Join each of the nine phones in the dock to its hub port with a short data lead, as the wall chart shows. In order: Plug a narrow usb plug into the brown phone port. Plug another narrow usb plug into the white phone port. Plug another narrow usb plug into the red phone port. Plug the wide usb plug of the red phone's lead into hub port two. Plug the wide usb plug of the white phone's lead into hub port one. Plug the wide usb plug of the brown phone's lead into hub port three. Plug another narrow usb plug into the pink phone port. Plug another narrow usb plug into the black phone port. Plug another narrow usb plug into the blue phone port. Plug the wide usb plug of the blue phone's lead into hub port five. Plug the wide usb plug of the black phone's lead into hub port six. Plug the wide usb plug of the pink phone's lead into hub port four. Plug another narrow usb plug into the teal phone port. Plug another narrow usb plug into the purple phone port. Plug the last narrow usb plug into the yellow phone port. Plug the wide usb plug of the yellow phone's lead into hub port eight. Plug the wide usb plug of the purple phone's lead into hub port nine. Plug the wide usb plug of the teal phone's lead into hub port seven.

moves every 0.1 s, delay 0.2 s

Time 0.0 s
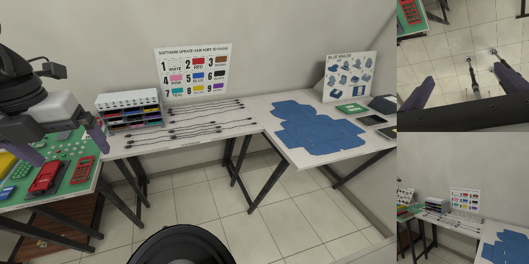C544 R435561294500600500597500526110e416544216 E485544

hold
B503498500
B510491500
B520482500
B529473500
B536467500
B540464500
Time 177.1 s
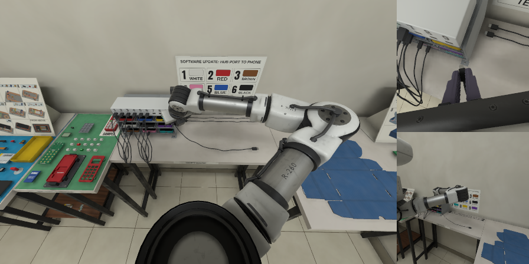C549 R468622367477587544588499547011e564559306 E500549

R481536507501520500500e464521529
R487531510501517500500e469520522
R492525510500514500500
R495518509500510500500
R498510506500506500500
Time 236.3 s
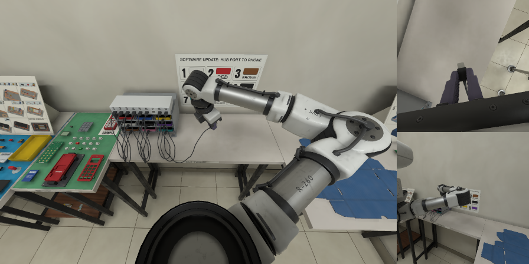C549 R510612355528594520558500419015e572558295 E500549

R435481507500474500500e466491534
R433486509500473500500e463496535
R433492512501472500500e462499533
R435499514501473500500e460502531
R439505515501474500500e462505527
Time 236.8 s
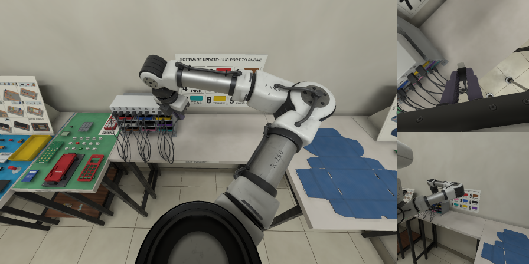C549 R476601359516594531590499456015e555552312 E500549

R447508515501478500500e468507522
R458511514501482500500e474509517
R472515514500488501500e482511512
R484520514500493501500
R493520513
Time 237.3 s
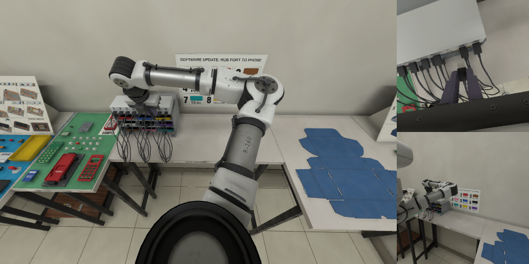C549 R448605366503594535600498494015e536554326 E500549

R498517509501499500500
R500510505
hold
hold
hold
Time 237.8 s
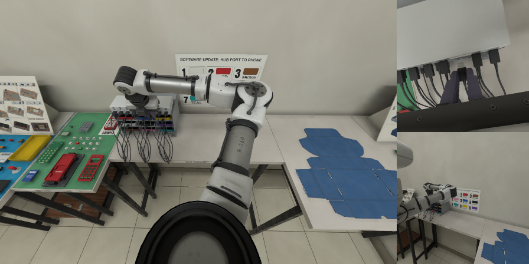C549 R445613371502593536600499499015e533560329 E500549

R500500501
R500500502
R500501503
R500501503
R500501503
R500500504
R500500504
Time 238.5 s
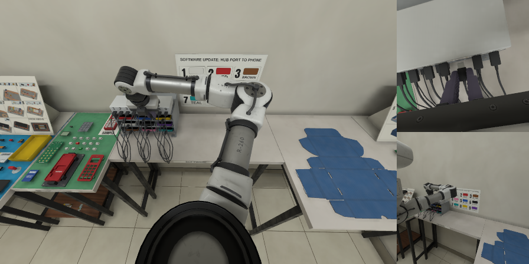C549 R445613372502593536600499499015e533560329 E500549

R500500504
R500500504
R500500505
R500500506
R501500506
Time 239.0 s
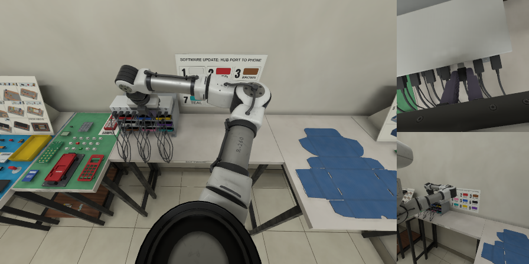C549 R445613374502593536600499499015e532561329 E500549

R500500508
R500500508
R500500509
R500500510
R500500510
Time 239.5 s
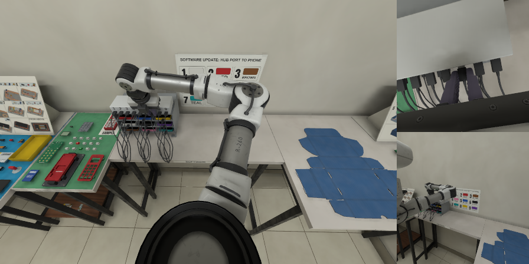C548 R445613375502594534600498499015e532561330 E500549

R500500510
R500500512
R500501501500500500500
R500501501502500501500
hold
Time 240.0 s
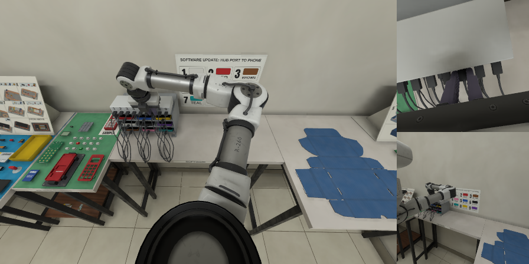C548 R445613376502594533600498499015e531562330 E500549

R500501502501500500500
hold
hold
R500500500
hold
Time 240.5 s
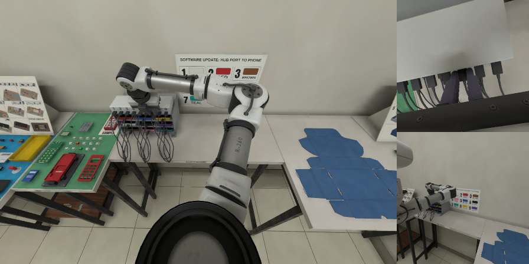C549 R445613376502594534600499499015e532562330 E500549

hold
hold
R500500500500500500510
R500500501500500500506
R500500501501500500500
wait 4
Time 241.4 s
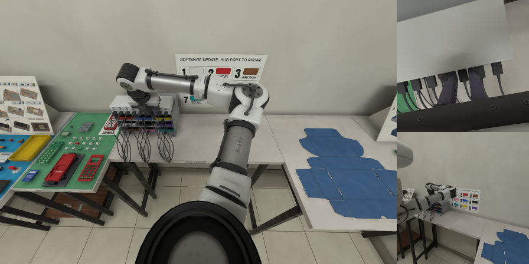C549 R445613376502594535600499499021e532562330 E500549

R500492496
R500481490
R500472482503500501500
R499468476506500501540e507480492
R499465469504500501540e506477491
R499464462501500501540e504477491
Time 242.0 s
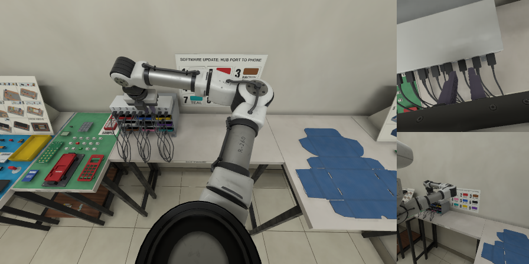C549 R445604371501593538600500499021e533558328 E500549

R500467462498500500540
R500473467496500500540
R500480475496500500532
R500486482497500500500
R500492490
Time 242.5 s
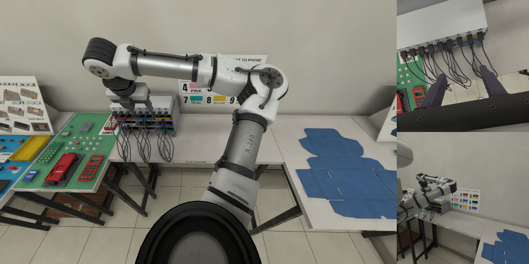C549 R445588353500593538600501499061e535548324 E500549

R499497496
R499499500499500500500
hold
R500500500
hold
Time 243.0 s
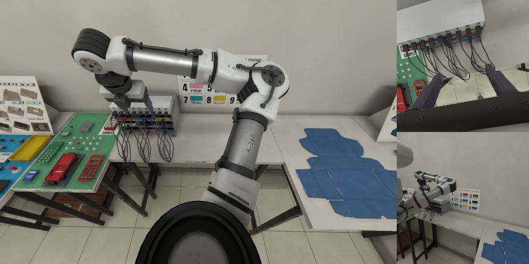C549 R445585349500593536600501499080e535547324 E500549

hold
hold
hold
hold
hold
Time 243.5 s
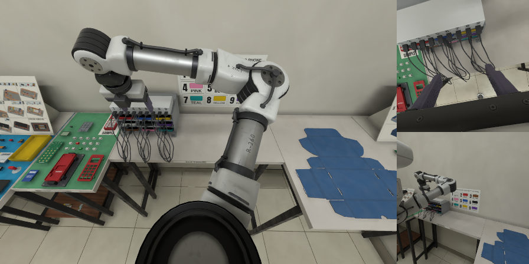C549 R445585349500593536600501499080e534547324 E500549

hold
hold
hold
hold
hold
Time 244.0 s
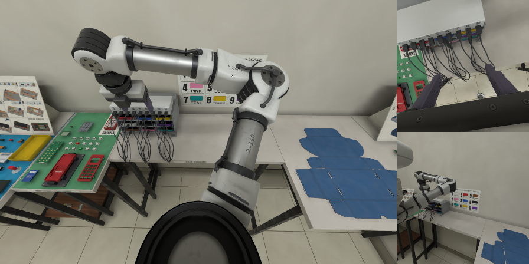C549 R445585349500593536600501499080e535547324 E500549

done
